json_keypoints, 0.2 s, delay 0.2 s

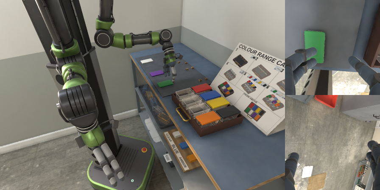R 294 -427 174, 46 -31 -83, 69 -47 56, 126, tips 0 -75 146, 12 74 147, -12 74 147. L 336 257 92, 1 -1 -100, 61 -79 2, 60, tips 0 39 146, 12 -38 147, -12 -38 147. Base. Camera 513 -628 643, -31 73 -60, 94 33 -9
{"right": {"points": [238.5, -389.0, 273.6, 243.4, -392.7, 133.2, 343.9, -460.7, 214.6], "thumb": [0.0, -74.9, 145.6], "index": [11.5, 73.7, 146.7], "middle": [-11.5, 73.7, 146.7]}, "left": {"points": [334.8, 258.0, 211.7, 360.3, 224.9, 92.3, 311.7, 288.2, 91.1], "thumb": [0.0, 39.2, 145.8], "index": [11.5, -37.6, 146.8], "middle": [-11.5, -37.7, 146.8]}, "base": [0.0, 0.0, 0.000]}

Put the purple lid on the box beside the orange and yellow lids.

{"right": {"points": [238.8, -388.9, 273.5, 243.6, -392.6, 133.1, 344.2, -460.6, 214.4], "index": [11.5, 73.6, 146.8], "middle": [-11.5, 73.6, 146.8]}, "left": {"points": [258.8, 349.0, 198.0, 283.5, 316.9, 78.2, 234.6, 380.4, 77.8], "thumb": [0.0, 39.1, 145.6], "index": [11.5, -37.6, 146.6], "middle": [-11.5, -37.7, 146.7]}}
